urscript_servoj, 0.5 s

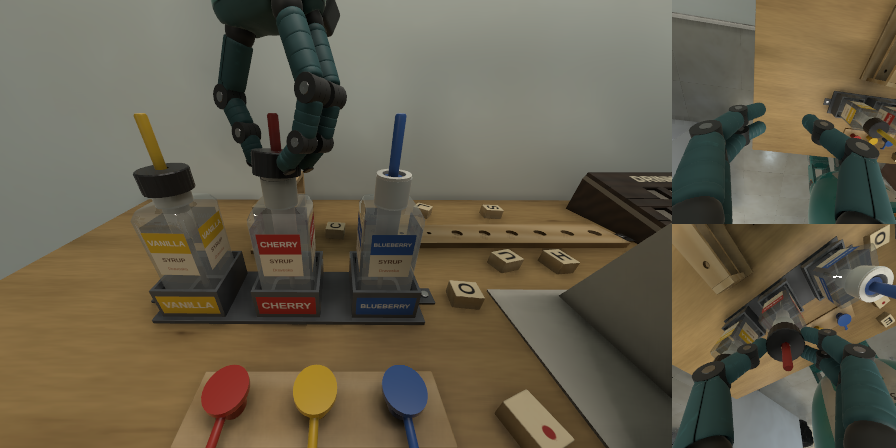R joints 120 35 -82 98 110 -81 -152, 393 54 178, -15 4 -99, -51 -86 4, 33, tips 0 -25 145, 12 25 147, -12 25 146. L joints 111 98 -76 109 -72 94 -48, 440 367 259, 0 0 -100, 8 -100 0, 40, tips 0 29 145, 12 -28 147, -12 -28 146. Torso joints 422. Base. Head 0 30. Camera 192 0 219, 87 0 -50, 0 -100 0
servoj([2.0992, 0.6032, -1.4314, 1.7074, 1.9218, -1.4206, -2.6494]) # right
rq_move(188) # right
set_thumb([0.000, -0.025, 0.145]) # right
set_index([0.012, 0.025, 0.147]) # right
set_middle([-0.012, 0.025, 0.146]) # right
servoj([1.9327, 1.7082, -1.3184, 1.9007, -1.2575, 1.6443, -0.8463]) # left
rq_move(174) # left
set_thumb([0.000, 0.029, 0.145]) # left
set_index([0.012, -0.028, 0.147]) # left
set_middle([-0.012, -0.028, 0.146]) # left
set_torso([0.422])
set_base([0.000, 0.000, 0.0000])
set_head([0.0000, 0.5193])

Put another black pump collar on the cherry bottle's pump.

servoj([2.1537, 0.5604, -1.4753, 1.7529, 1.8365, -1.4302, -2.5468]) # right
rq_move(218) # right
set_thumb([0.000, -0.007, 0.138]) # right
set_index([0.012, 0.009, 0.142]) # right
set_middle([-0.012, 0.011, 0.142]) # right
rq_move(173) # left
set_middle([-0.012, -0.029, 0.146]) # left
set_head([-0.0020, 0.5193])
